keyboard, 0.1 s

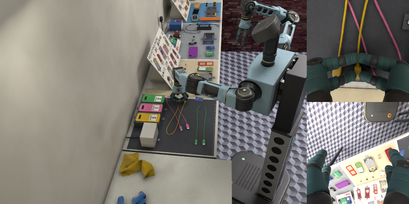R 471 991 1652, 0 100 0, -59 0 -81, 112, tips 19 -66 131, 19 66 131, -19 66 131, -19 -66 131. L 31 1320 1456, -3 98 -22, -99 0 14, 0, tips 19 6 107, 19 -5 107, -19 -10 107, -19 10 107. Base. Camera 1321, -7 66 75, 99 11 0

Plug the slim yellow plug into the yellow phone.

L> d2 w2 thumb 0 1 1 index 0 -1 1 ring 0 1 1
